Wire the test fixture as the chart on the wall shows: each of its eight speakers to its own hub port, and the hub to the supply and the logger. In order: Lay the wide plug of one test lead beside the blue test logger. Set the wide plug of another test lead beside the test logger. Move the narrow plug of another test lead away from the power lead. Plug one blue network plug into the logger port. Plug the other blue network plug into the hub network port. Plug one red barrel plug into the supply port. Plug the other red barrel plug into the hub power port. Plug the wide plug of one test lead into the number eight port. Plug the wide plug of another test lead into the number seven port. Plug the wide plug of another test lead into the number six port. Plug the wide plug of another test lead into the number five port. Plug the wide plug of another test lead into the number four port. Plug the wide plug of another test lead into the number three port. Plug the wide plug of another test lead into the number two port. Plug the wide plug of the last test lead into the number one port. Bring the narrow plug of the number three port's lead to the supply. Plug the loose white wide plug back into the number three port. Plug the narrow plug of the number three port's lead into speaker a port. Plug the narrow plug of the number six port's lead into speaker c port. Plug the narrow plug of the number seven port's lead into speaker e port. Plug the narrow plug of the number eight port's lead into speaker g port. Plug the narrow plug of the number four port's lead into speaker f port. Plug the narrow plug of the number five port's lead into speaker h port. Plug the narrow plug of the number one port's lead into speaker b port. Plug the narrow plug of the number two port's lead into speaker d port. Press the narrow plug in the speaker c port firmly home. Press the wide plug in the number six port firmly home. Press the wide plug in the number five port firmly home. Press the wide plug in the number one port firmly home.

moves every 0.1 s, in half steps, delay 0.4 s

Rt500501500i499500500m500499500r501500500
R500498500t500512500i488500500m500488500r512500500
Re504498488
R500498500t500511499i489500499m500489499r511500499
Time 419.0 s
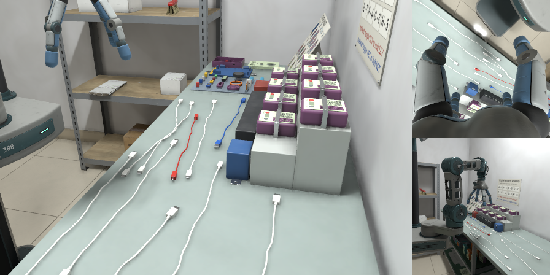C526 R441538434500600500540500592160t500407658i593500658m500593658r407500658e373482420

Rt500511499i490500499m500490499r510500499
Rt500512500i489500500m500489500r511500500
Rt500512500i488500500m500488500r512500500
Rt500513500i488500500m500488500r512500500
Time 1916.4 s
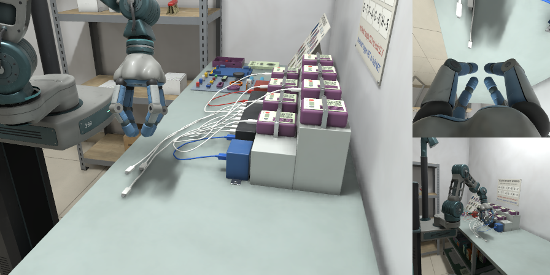C526 R462585428496591458564470429026t500477658i522500657m500523657r477500658e409486453

R493520496500506500500
hold
hold
hold
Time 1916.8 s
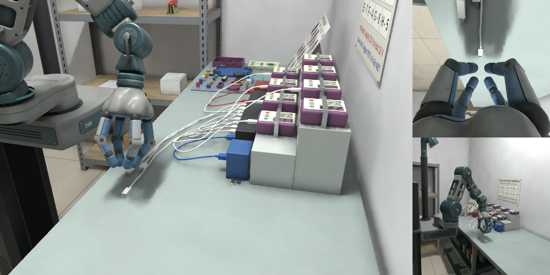C526 R455599424490591459554470421026t500477658i522500657m500523657r478500658e414488453

R500506500501500503500
R502514501502500505500
R504524500503500508500
R506532501504500509500
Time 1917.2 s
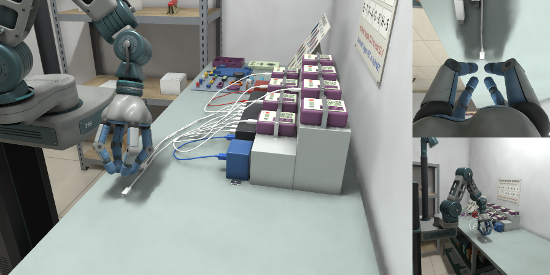C526 R454602424489591459552470420026t500477658i522500657m500523657r478500658e416489453

R504534502503500508500
R502532501502500505500
R500526500501500503500
R500518500
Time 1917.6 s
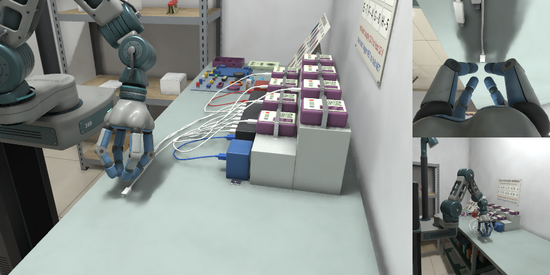C526 R455606424485591460553474419026t500477658i522500657m500523657r478500658e420491453

R502510501
hold
hold
hold
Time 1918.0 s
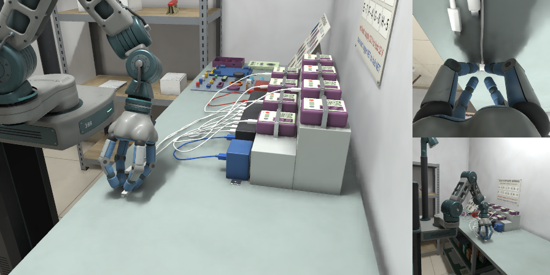C526 R455612424481590462554477419026t500477658i522500657m500523657r478500658e428495453

Rt500506500i496500500m500495500r506500500
hold
Rt500506500i496500501m500495500r506500500
Rt500506500i496500501m500495500r506500500
Rt500506500i495500500m500495500r506500500
Rt500506500i494500500m500495500r506500500
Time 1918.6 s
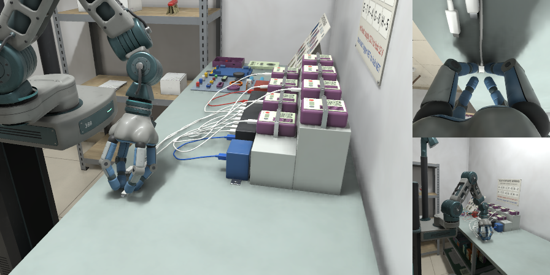C526 R455613424481590462554476419021t500481658i521500657m500520658r480500658e428495453

Rt500501500i494500500m500495500r506500500
Rt500500499i499500500m500495500r506500500
Ri499500499m500494500r506500499
R498502499m500493499
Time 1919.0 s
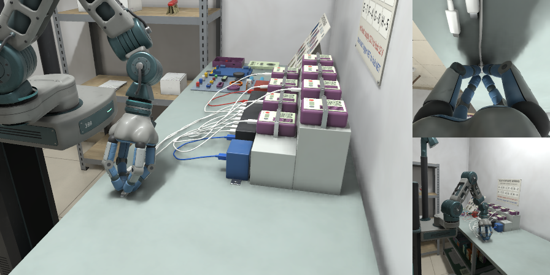C526 R455613424482590462554476419009t500487658i516500658m500515658r487500658e428495453

Rt500506497i492500496m500494496r508500495
Rt500509496i487500494m500490493r513500492
Rt500512494i484500492m500486491r516500490
Rm500487492r515500491
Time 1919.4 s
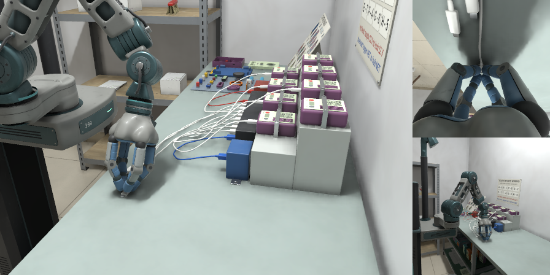C526 R455613424482590462554476419007t500486658i515500658m500512659r490500660e428495453

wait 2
R500498500
R500494500
R500482500
R500470500
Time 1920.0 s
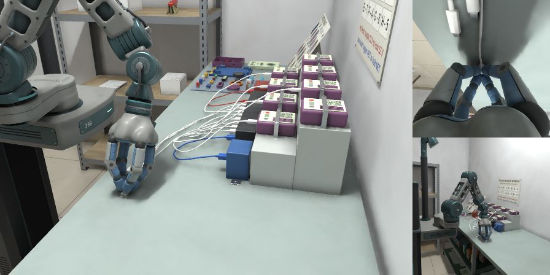C526 R455613424482590462554476419005t500486658i514500658m500510657r491500658e428495453

R505460503500494500500
R511456505501486498500
R520458508502478496500
R526460511502470496500
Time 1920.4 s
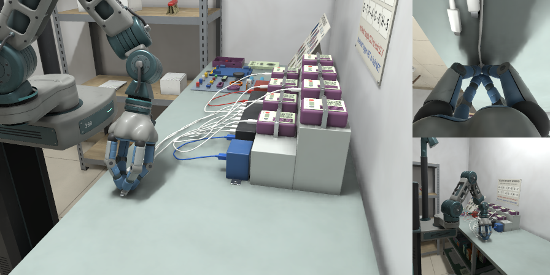C526 R455611424481590462554477419005t500487658i515500658m500510657r491500658e427494453

R531464514502464496500
R533466515503462495500
R533466515503462495500
R533466515503462495500
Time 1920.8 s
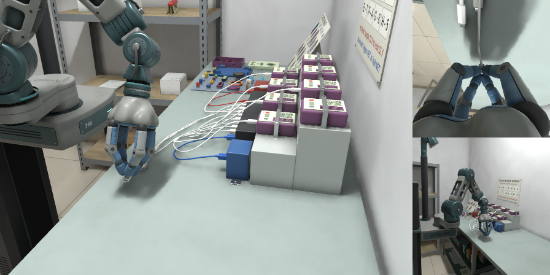C526 R458601426488591461563476426005t500487658i515500659m500510657r491500658e418489453

R535466516505462496500
R534470517506462496500
R536476523505462498500
R538482531506462501500
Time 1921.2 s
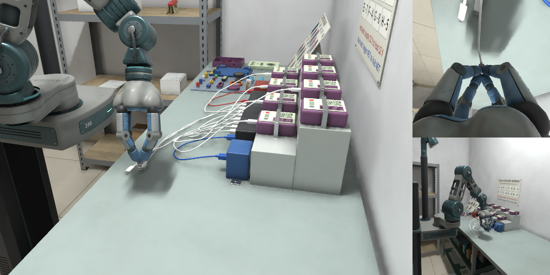C526 R466594429503592461580475446005t500487658i515500659m500510657r491500658e411486452

R540486536508462502500
R541490539507462504500
R540490541507462504500
R542490542507462504500
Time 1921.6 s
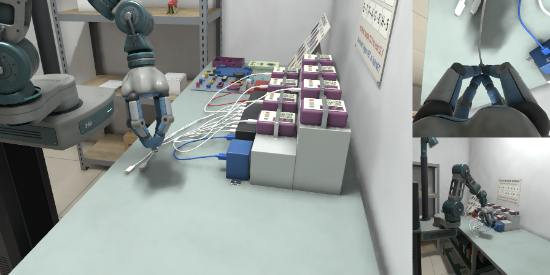C526 R473588433515593467592475470005t500487658i515500659m500510657r491500658e408484451

R541490539508462506500
R542486537507464508500
R550474530506468505500
R556464522506474505500
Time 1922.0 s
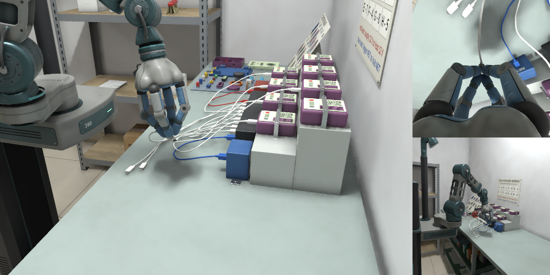C526 R481586441519595476597478492004t500487658i515500659m500510657r491500658e409484451

R564470510505480507500e550514499
R572488503504484509500e567524501
R570522500504486509500
R561552495505488507500
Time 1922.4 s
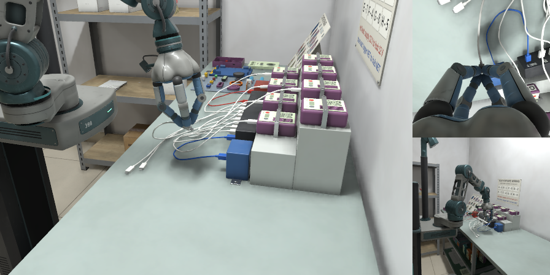C526 R492581450520597487597483519004t500487658i515500659m500510657r491500658e417485451

R552562495504490505500
R541556494
R527542496
R515530497
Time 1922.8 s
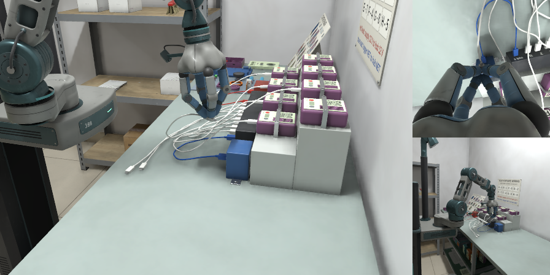C526 R506582451514599493595489531004t500487658i515500659m500510657r491500658e433491451

R505520498
R503514499500500500500
R500510500
R500506500
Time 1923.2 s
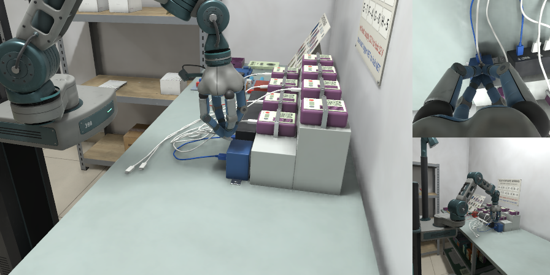C526 R514592449512599495594490533004t500488658i515500659m500510657r491500658e441495451

hold
hold
Rt500497500i502500500
hold
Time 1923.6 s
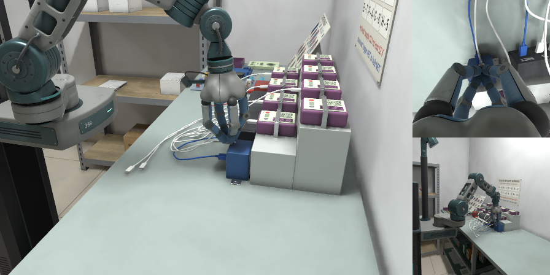C526 R515595449512599495594490534004t500488658i515500659m500510657r491500658e443496451

hold
Rt500497499i502500500r514500492
Rt500497499i502500500
Rt500497499
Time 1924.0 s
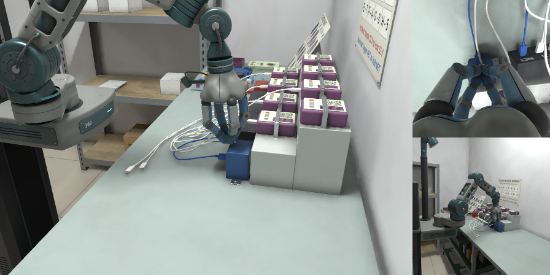C526 R515595449512599495594490534004t500487658i515500659m500510657r491500658e443496451

Rt500497499i502500500
Rt500497499i502500500
Rt500496500i502500500
Rt500495501i502500500
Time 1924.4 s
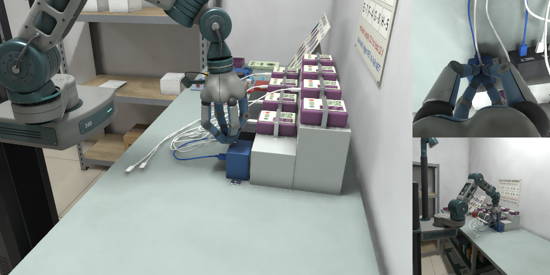C526 R515595449513599495594490534009t500482657i516500658m500510657r492500658e443496451

Rt500494501i503500500
Rt500494501
Ri502500500
Ri502500500
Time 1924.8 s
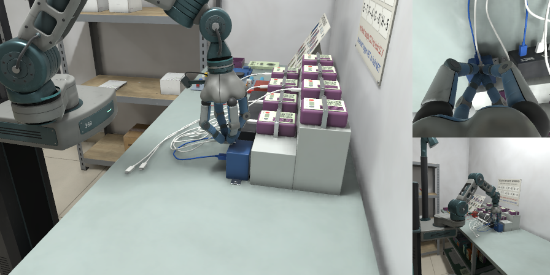C526 R515595449513599495594490534013t500478656i518500658m500510657r492500658e443496451

Ri502500500
Ri502500500
Ri502500500
Ri502500499
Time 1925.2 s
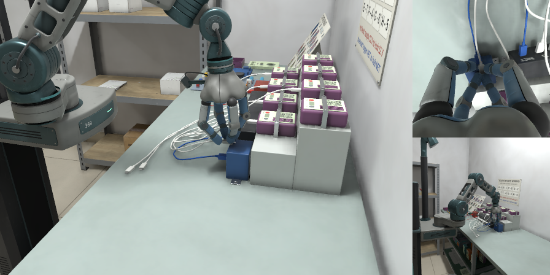C526 R515595449513599495594490534020t500471657i522500658m500510657r492500658e443496451

Ri502500499
Ri502500499
Ri503500500
Ri504500501
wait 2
R498504499500498500500
R500504500500494500500
R499504502499490502500
R499504502499486502500
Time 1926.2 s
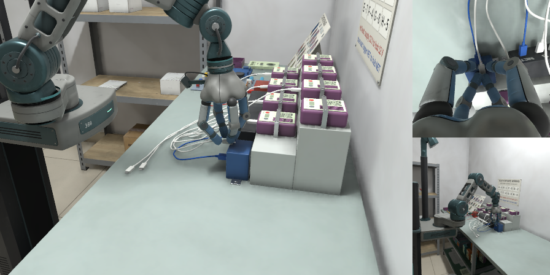C526 R515595449513599495594490534020t500471657i527500657m500510657r492500658e443496451

R501504503500486500500
R501504503500486500500
R501504503500488500500
R499502502499492502500
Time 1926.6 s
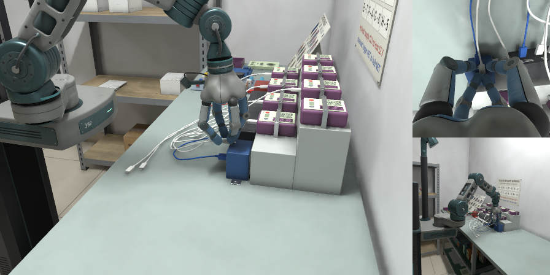C526 R515595450513599495591490540020t500471657i528500658m500510657r492500658e443496451

hold
R499502502500498500500
hold
hold
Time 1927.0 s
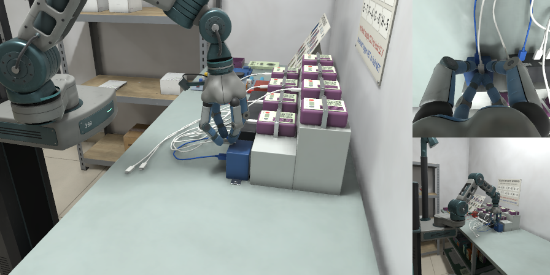C526 R515595450513599496588490547020t500471657i528500658m500510657r492500658e443496451

hold
R500502500500500496500
R497502501497500489500
R496504503494500481500
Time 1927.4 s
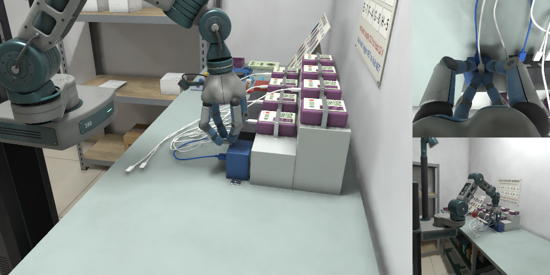C526 R515595450513599496587490548020t500471657i528500658m500510657r492500658e443496451

R496506503491500473500
R495508502490500468500
R495508502490500466500
R495508502490500466500
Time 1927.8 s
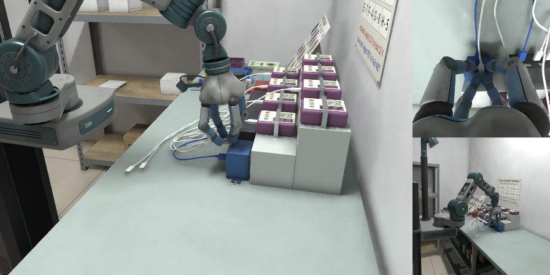C526 R515595450519598494587486548020t500471657i528500658m500510657r492500658e441496451

R496506503491500469500
R496506503494500477500
R499504502497500485500
R500502500497500492500
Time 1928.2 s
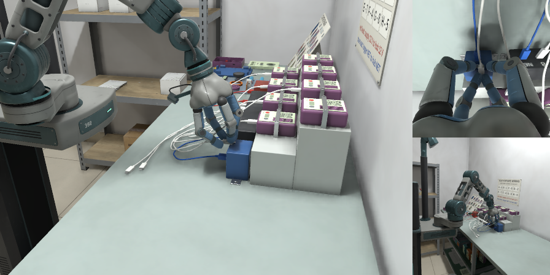C526 R514596450544589487580468550020t500471657i528500658m500511657r492500658e431492454

hold
hold
Rt500505500i495500500m500496500r503500500
Rr502500500
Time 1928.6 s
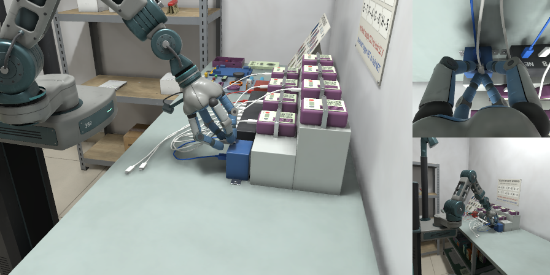C526 R514596450555582484576460551020t500471657i528500658m500511657r492500658e428492455

Rt500505500i495500500r502500499
Rt500505500i495500500
Rt500505500i495500500
Rt500501500i495500500
Rt500502499i497500498m500494497r505500497
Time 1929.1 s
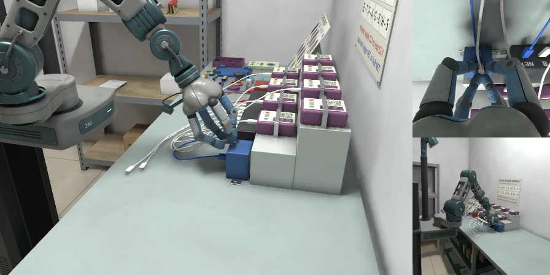C526 R514596451555582484576460551018t500475657i525500658m500512659r491500659e428492455

Rt500507497i490500495m500487493r512500493
Rt500511495i484500492m500480489r519500489
R500502500t500512494i482500491m500478487r521500487
hold
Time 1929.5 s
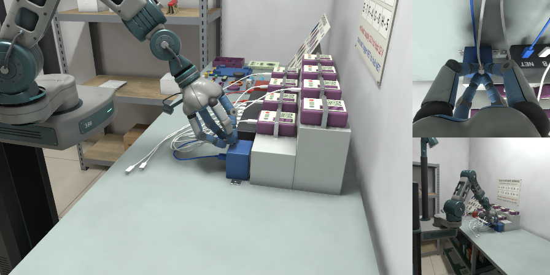C526 R514596451555582484576460551014t500478658i520500658m500511659r490500659e428492455

hold
Rt500517490i473500483m500468477r531500478
Rt500527483i460500469m500456462r543500463
Rt500527482i459500467m500455460r544500460
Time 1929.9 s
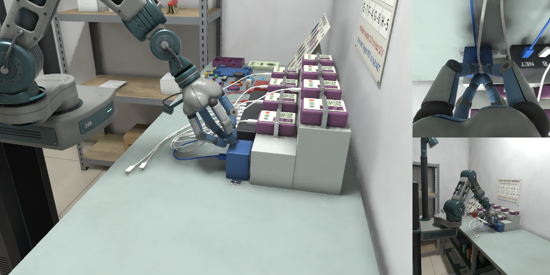C526 R514596451555582484576459551010t500481656i518500657m500510658r491500658e428492455

Rm500456460
R497502501
hold
hold
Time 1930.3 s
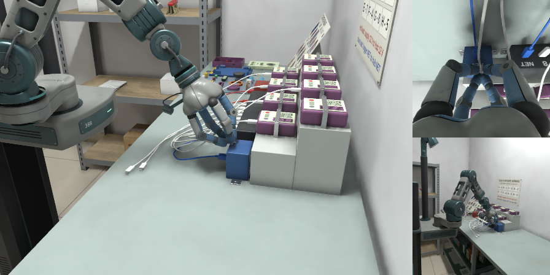C526 R514596450555582484576459551007t500483656i518500656m500509658r492500658e428492455

hold
hold
hold
hold
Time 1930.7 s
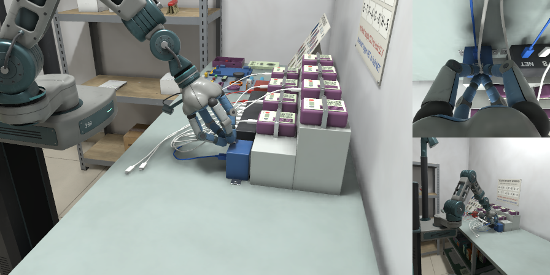C526 R514596451555582484576459551007t500483655i517500656m500509658r492500658e428492455

Rt500525486i464500474m500494495r506500495
Rm500508501r492500501
Rm500516505r484500505
Rm500519506r481500506
Rm500519506r481500506
Rm500520504r480500504
Rm500520503r480500503
Rm500520502r480500502
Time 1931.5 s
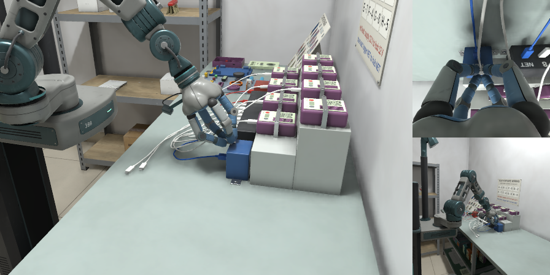C526 R514597451555582484576460551017t500483656i518500656m500519661r482500660e428492455

Rm500521501r480500501
Rm500521499r479500500
Rm500521498r479500498
hold
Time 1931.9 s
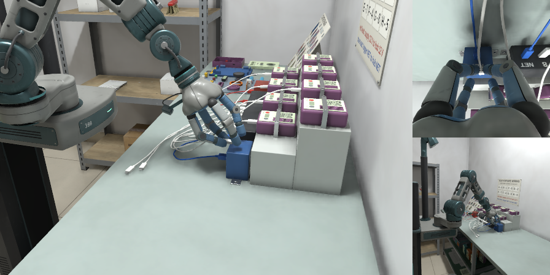C526 R514597451555582484576460551038t500483656i518500656m500540666r461500665e428492455

hold
R498498499
R495494502
R489490503
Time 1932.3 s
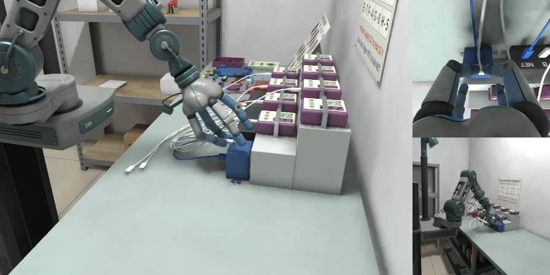C526 R514597451555582484576460551066t500483656i518500656m500568666r433500666e428492455

R482484504
R477472506
R474458507
R477444506
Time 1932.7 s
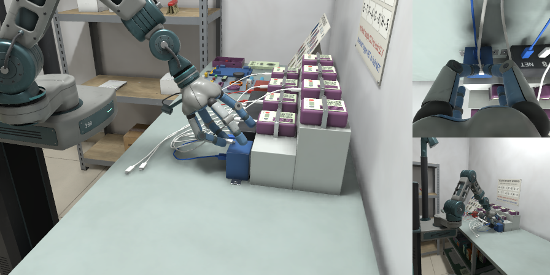C526 R513596451555582484576460551070t500483656i518500656m500572665r428500665e427491455

R482432504
R496432500500500500500
R514438494499500497500
R541456485498498495500
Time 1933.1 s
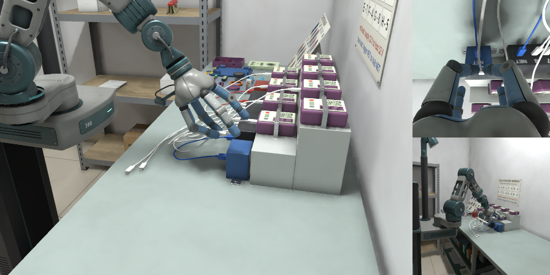C526 R508589452555582484576459551071t500483656i518500656m500573665r428500665e418487454

R566472477497496492500e528512498
R583486473497496489500
R587492470497498489500
R585496474497498489500
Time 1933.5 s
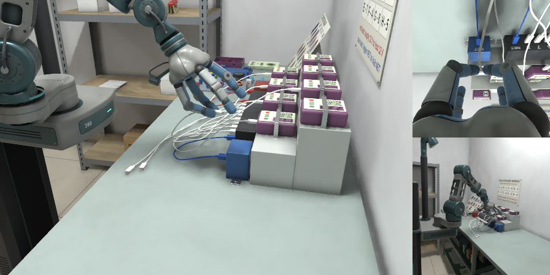C526 R509575451556581484575458552071t500483656i518500656m500573665r428500665e413485452

R573498477497498492500
R550498485
R531500491500500496500
hold
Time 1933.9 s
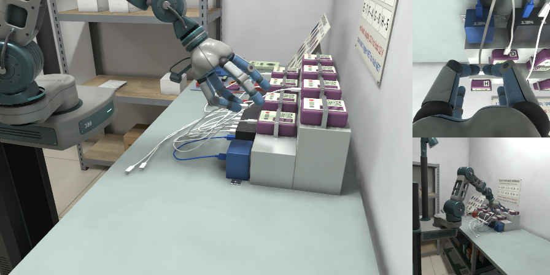C526 R526572446562577483571455554071t500483656i518500656m500573665r428500665e424489452

R503500499
hold
hold
hold
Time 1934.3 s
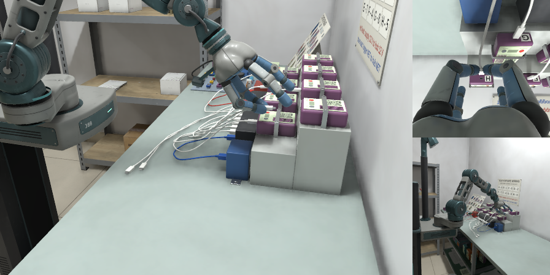C526 R536572443564575483569453555071t500483656i518500656m500573665r428500665e430491452

Rm500507497r493500497
hold
Rm500507497r493500497
Rm500507496r492500496
Rm500507496r491500496
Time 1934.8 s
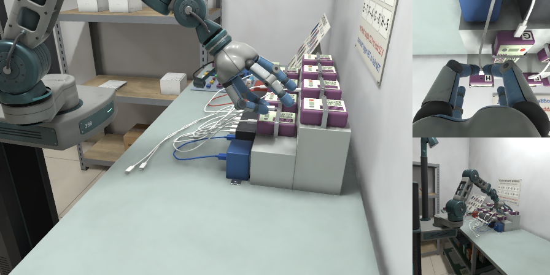C526 R536572443565574483569453555072t500483656i518500656m500574665r428500664e430491452

Rm500507496
hold
hold
hold
